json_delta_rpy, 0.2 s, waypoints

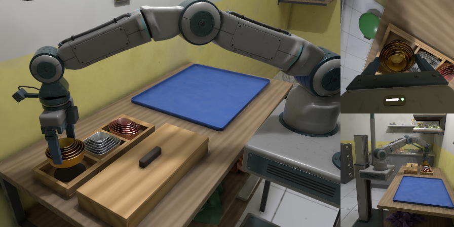R 547 500 94, 0 1 -100, 57 -82 0, 99. Base. Camera -45 866 540, 50 -72 -48, -82 -57 0

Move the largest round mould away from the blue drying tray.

{"arm": {"position": {"x": -0.5, "y": -0.6, "z": -16.0}, "grip": 0.84}}
